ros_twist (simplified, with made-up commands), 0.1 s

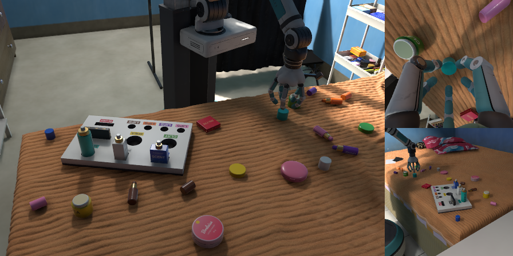R 601 -74 721, 0 0 -100, -18 -98 0, 55, tips 0 -35 147, 34 -11 147, 21 29 147, -21 29 146, -34 -11 147. Base. Camera 1252 -1028 1398, -64 49 -59, 61 79 1

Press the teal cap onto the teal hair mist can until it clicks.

twist: {linear: {x: 0.002, y: -0.004, z: 0.001}, angular: {x: 0.00, y: 0.00, z: 0.00}}
gripper: {position: 0.055}
thumb: {thumb_x: 0.000, thumb_y: 0.000, thumb_z: 0.000}
index: {index_x: 0.000, index_y: 0.000, index_z: 0.000}
middle: {middle_x: 0.000, middle_y: 0.000, middle_z: 0.000}
ring: {ring_x: 0.000, ring_y: 0.000, ring_z: 0.000}
little: {little_x: 0.000, little_y: 0.000, little_z: 0.000}
cmd_vel: {linear: {x: 0.000, y: 0.000}, angular: {z: 0.00}}
